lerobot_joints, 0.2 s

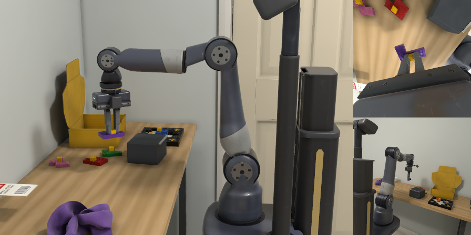R joints -4 16 72 0 92 57, 467 27 153, 1 0 -100, -81 -59 -1, 15. Torso joints 280. Base. Camera 75 1483 585, 12 -96 -26, -99 -13 -1
{"j1.pos": -3.6, "j2.pos": 15.6, "j3.pos": 72.3, "j4.pos": 0.2, "j5.pos": 91.6, "j6.pos": 57.3, "grip.pos": 13, "t1.pos": 280.4, "forward.pos": 0.0, "left.pos": 0.0, "turn_left.pos": 0.0}

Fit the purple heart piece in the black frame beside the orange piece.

{"j1.pos": 3.0, "j2.pos": 14.0, "j3.pos": 74.1, "j4.pos": -0.1, "j5.pos": 91.4, "j6.pos": 33.4, "grip.pos": 0, "t1.pos": 280.4, "forward.pos": 0.2, "left.pos": -0.1, "turn_left.pos": 0.0}
